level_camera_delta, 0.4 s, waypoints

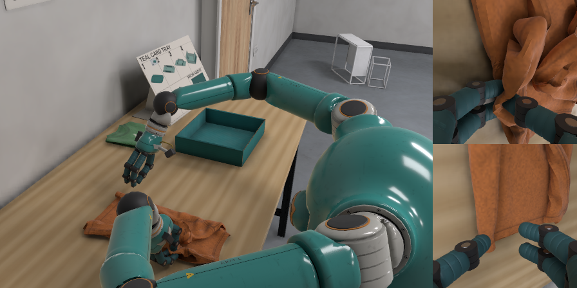R -211 661 968, -36 88 -31, -34 -44 -83, 27, tips 0 -23 145, 12 22 147, -12 21 147. L -85 720 748, 26 87 42, 48 -49 73, 0, tips 0 5 141, 12 -7 145, -12 -7 145. Base. Camera 1548, 2 48 87, 100 -3 0

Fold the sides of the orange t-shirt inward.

R500500500500500500499t500501500i500499500m500500500 L496498496496504503501t500496497i500505497m500505497 B500500500
